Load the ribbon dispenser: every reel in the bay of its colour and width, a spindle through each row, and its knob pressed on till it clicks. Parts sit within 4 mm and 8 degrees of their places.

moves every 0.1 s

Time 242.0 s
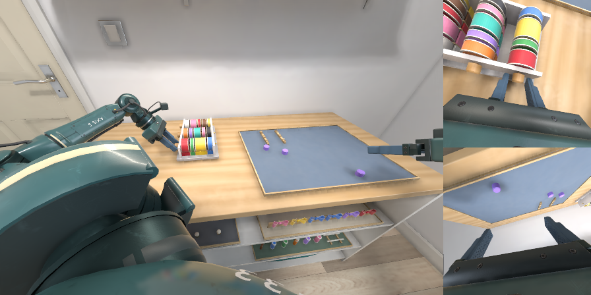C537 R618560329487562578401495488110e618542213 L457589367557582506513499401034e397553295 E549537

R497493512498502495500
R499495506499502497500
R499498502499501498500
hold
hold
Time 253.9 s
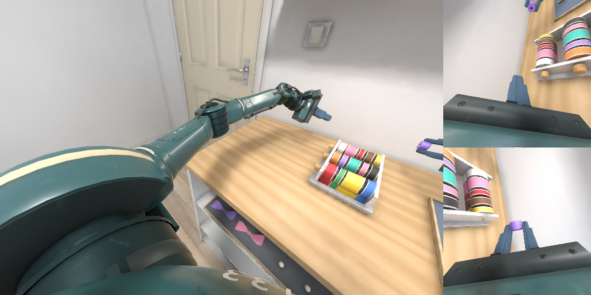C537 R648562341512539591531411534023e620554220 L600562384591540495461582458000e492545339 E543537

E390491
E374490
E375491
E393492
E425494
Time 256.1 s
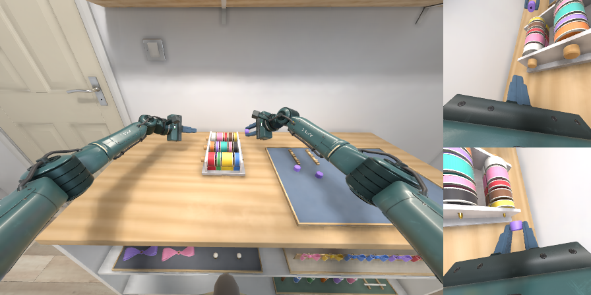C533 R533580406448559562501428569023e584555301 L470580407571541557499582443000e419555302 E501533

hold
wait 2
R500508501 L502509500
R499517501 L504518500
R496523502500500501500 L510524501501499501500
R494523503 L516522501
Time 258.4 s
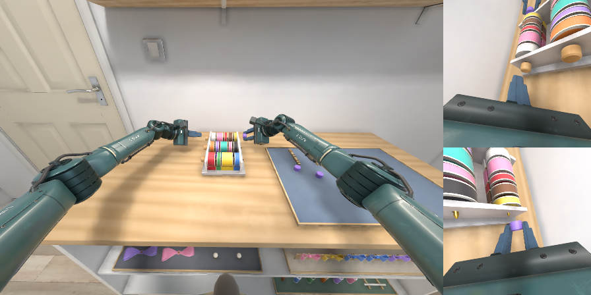C533 R532585408446558561502428569023e581557301 L475584407570541558498582443000e421557302 E501533

R508481499 L490482500
R504490500 L495491500
L498497500
hold
hold
hold
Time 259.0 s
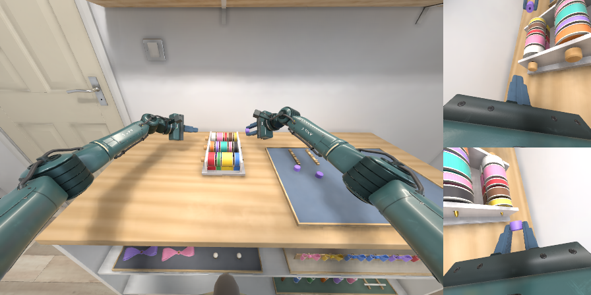C533 R534580407446558561501428569023e583555301 L472579407570542558498582443000e419554302 E501533

hold
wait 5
R499508499 L501509500
R499516499500501499500 L502518500
R497521498 L507524501500501499500
R495520497 L511524501
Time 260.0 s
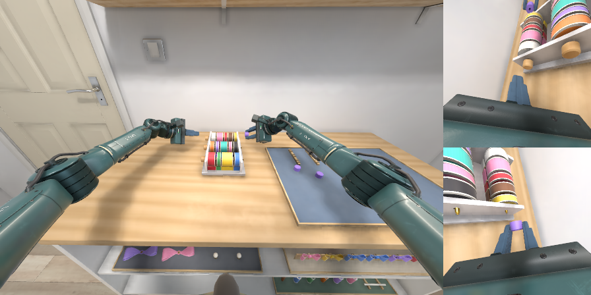C533 R533586407448559562501428569023e583557301 L473586407571541557498582443000e422557302 E501533

R492515498500501499500 L514518501500501499500
R490508499 L513510501
R490503499 L510504500
R493501500 L507501500
R494500500 L506500500
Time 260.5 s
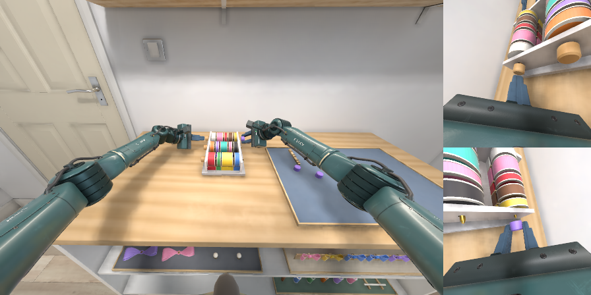C533 R529590406449559562501428570023e581559301 L479591408572540557498582443000e427560303 E501533

R495499500 L506500500
R495499500 L504500500
R496500501 L503500500
R497500500
R499500500
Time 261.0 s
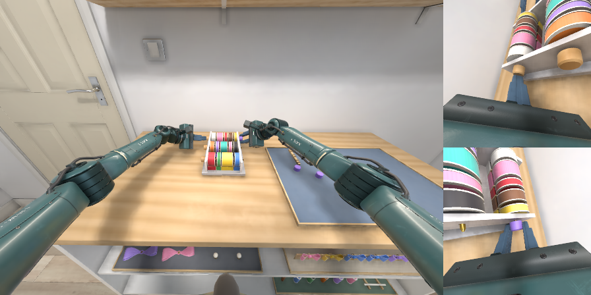C533 R527590406449559562501428569023e580559301 L481591408572540557498582443000e428560303 E501533

hold
hold
R497500500 L503500499
R493500499 L506500499
R491500499 L508500499
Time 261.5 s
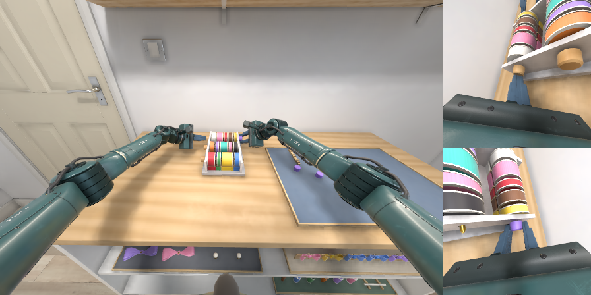C533 R526590406450559563502428569023e580559301 L481591408571541557498583444000e427560303 E501533

R489500499 L511500499
R487500499 L513499498
R486500499 L514499498
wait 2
R486500498 L514499497
hold
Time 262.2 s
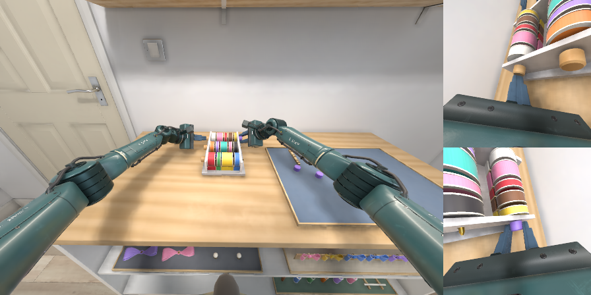C533 R526590407451560563502428569023e579559301 L481591408570541558499583444000e427560303 E501533

hold
R489500498 L511499497
R492500498 L508499497
R496500498 L504499497
R498500498 L501500498
R501500499 L496500499
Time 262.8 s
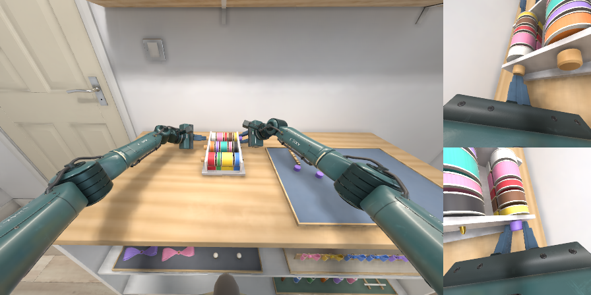C533 R526590406449559563502428569023e580559301 L481591408571541557498583444000e427560303 E501533

R503500499 L492500500
R504500499 L490500501
R505500499 L492500500
hold
hold
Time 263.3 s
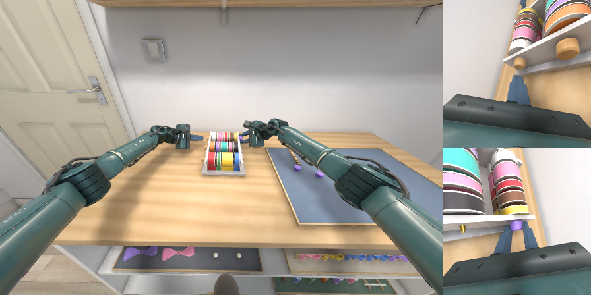C533 R527590406448559562501428569023e580559301 L478591408572540557498582444000e426560303 E501533

hold
hold
R504501500500500500515
hold
hold
hold
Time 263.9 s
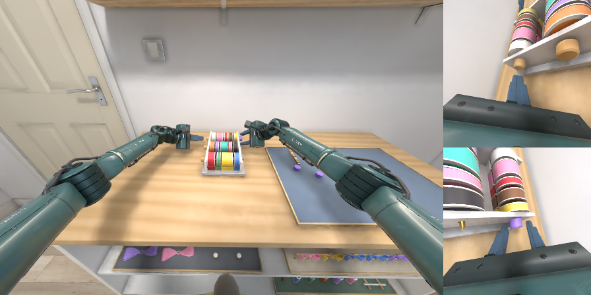C533 R528590406448559562502428569038e580559301 L478591408572540557498582443000e426560303 E501533

hold
R500500500
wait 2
R505491493500500500504
R511482486500500499500
R517478484497501494500 L500499500
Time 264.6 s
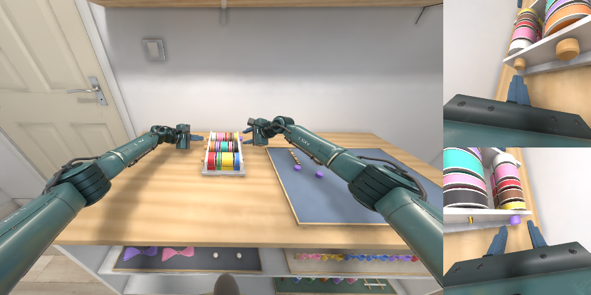C533 R530587403449559562501428569042e586558299 L478591408572540557498582443000e426560303 E501533

R519481484494501489500
R524485481493500485500
R528490478492500483500
R530493477492501482500
R529495477492501482500
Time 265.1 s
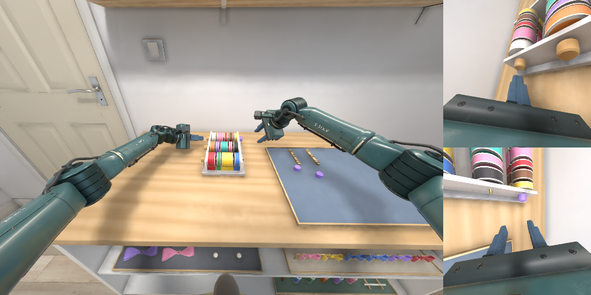C533 R545579391472579554482441578042e596548297 L478591408572540557498582444000e426560303 E501533

R530496476493500482500
R530497476494500482500
R530498476494501482500
R530499477494501481500
R530500476494500481500
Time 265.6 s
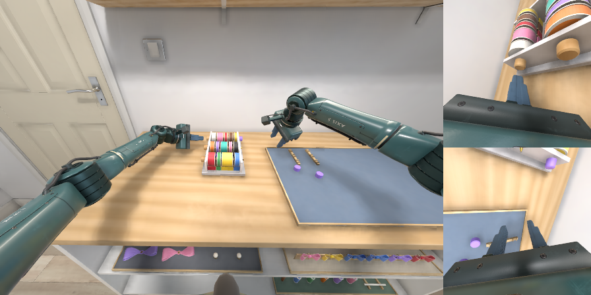C533 R560577380499589546467456584042e603540293 L478591408572540557498582443000e426560303 E501533

R530500476495500481500
R530500476496501481500
R530501477496501481500
R530502476496501481500
R530503476497501481500
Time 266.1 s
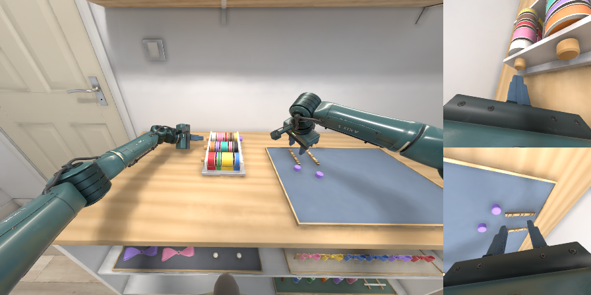C533 R578578365534586538456479587042e609537289 L478591408572540557498582443000e426560303 E501533

R530504477498501481500
R530505477498501481500
R530507477499501481500
R528509478499500482500
R521512483499500485500e506500494
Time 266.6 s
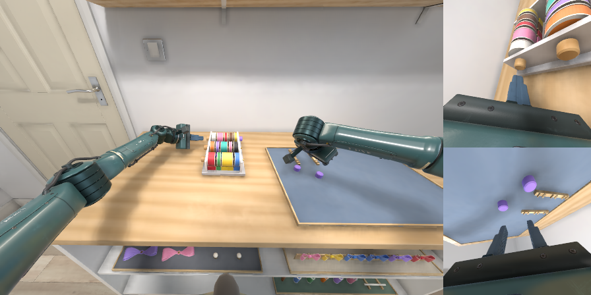C533 R594582353561570537452496588042e615537283 L478591408572540557498582443000e426560303 E501533

R514513488500501488500
R507508494500501493500
hold
hold
hold
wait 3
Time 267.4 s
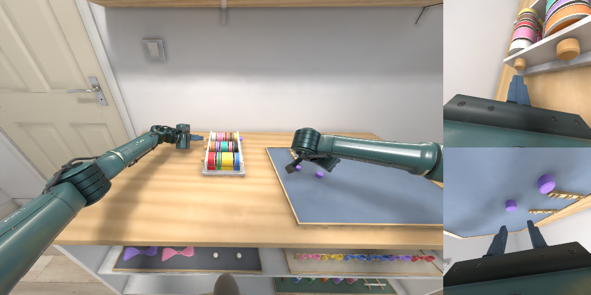C533 R596584351568564536453500588042e615537283 L478591408572540557498582443000e426560303 E501533

R502507499
R503515498
R503519498500499500500
R501519499
R500517499
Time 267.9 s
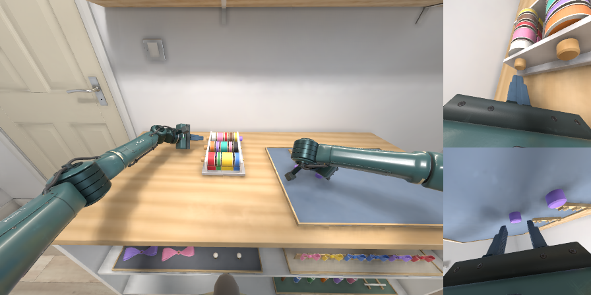C533 R597593350567564536452500588042e616540283 L478591408572540557498582443000e426560303 E501533

R500513500
R500508500
R500504500
R500502500
hold
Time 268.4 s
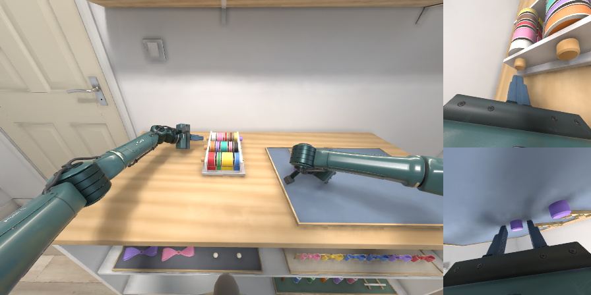C533 R597596350567564537452500588042e616542283 L478591408572540557498582443000e426560303 E501533

hold
R500500500500500500460
R500500500500500500460
R500500500500500500462
hold
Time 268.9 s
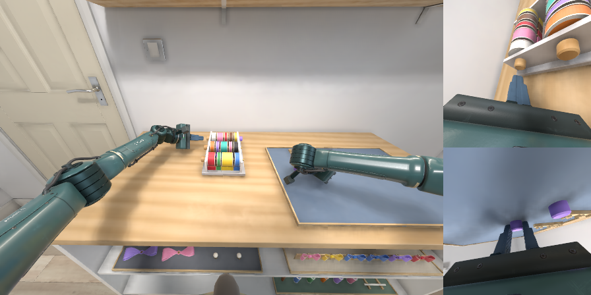C533 R597596350567564537452500588023e616542283 L478591408572540557498582443000e426560303 E501533

hold
hold
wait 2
R498489501500501502500 L495493497498500500500
R495479503499501505500 L491485492496500500500
R490475506497502511500 L489480481491500500500
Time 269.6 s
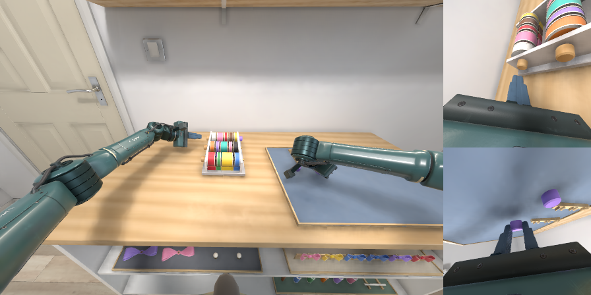C533 R596592351565567536453499588023e616540283 L476588406572542556498581441000e422558302 E501533

R485476508495503515500 L491481470485501500500
R480478511495503518500 L492483464482501501500
R477482513495503519500 L492486464482500501500
R476485514496503518500 L493493470485500500500
R474487514496503518500 L495499478489500500500
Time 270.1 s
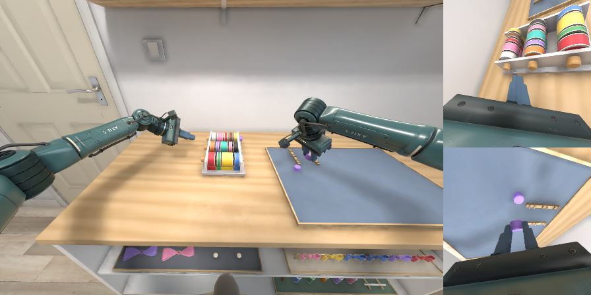C533 R584580357539589524460492591023e612536286 L471580388571557541499559419000e406548296 E501533

R473490515497503519500 L498501488494500500500
R473492515497503519500
R472493515497503519500
R472494515498503519500 L500500500500501500500
R472495516499504519500
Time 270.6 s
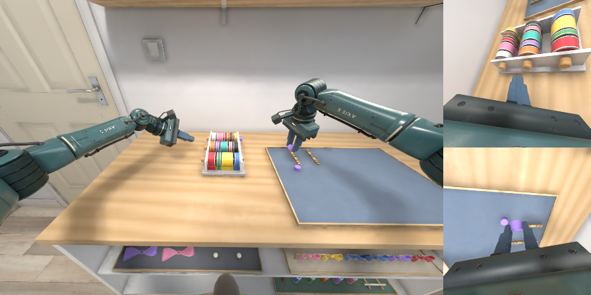C533 R569576365506598518470485594023e604537292 L471580386571559539498556417000e404547295 E501533

R472496516499504519500
R471497516500503519500
R471498515500503519500
R471499515500503519500
R471500516501503519500
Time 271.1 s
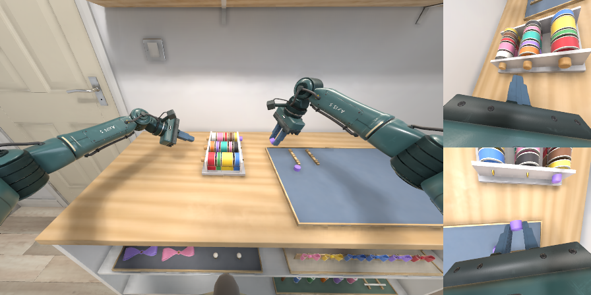C533 R553574374472594517482477596023e597540297 L471580386571559538498556417000e404547295 E501533

R471501516501503519500
R471502516502504519500
R470504516502504519500
R472506516503503518500
R478510513503503516500
